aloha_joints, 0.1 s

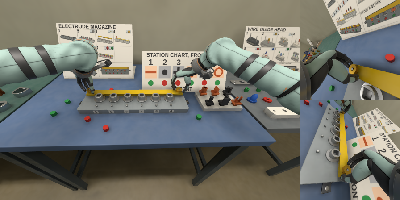R joints 106 61 -64 73 125 -77 4, 700 -166 56, -1 -1 -100, 60 80 -1, 33, tips 13 16 104, 18 62 105, 3 62 105. L joints 122 58 -90 79 108 -113 136, 705 244 53, 0 -1 -100, -60 -80 1, 32, tips 13 -17 104, 18 -62 105, 3 -62 105. Torso joints 72. Base. Head -3 18. Camera 295 -5 340, 76 -5 -65, -5 -100 2
[2.135, 1.017, -1.570, 1.377, 1.891, -1.966, 2.373, 0.40, 0.013, -0.017, 0.104, 0.018, -0.062, 0.105, 0.003, -0.062, 0.105, 1.842, 1.071, -1.109, 1.283, 2.182, -1.352, 0.066, 0.41, 0.013, 0.016, 0.104, 0.018, 0.062, 0.105, 0.003, 0.062, 0.105, 0.072, 0.000, 0.000, 0.000, -0.052, 0.314]

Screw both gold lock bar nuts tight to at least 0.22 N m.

[2.204, 0.884, -1.695, 1.181, 2.130, -2.161, 2.705, 0.40, 0.012, -0.017, 0.104, 0.018, -0.062, 0.105, 0.003, -0.062, 0.105, 1.826, 0.971, -1.018, 1.067, 2.411, -1.584, -0.303, 0.42, 0.014, 0.017, 0.104, 0.017, 0.063, 0.105, 0.003, 0.062, 0.105, 0.072, 0.000, 0.000, 0.000, -0.052, 0.314]
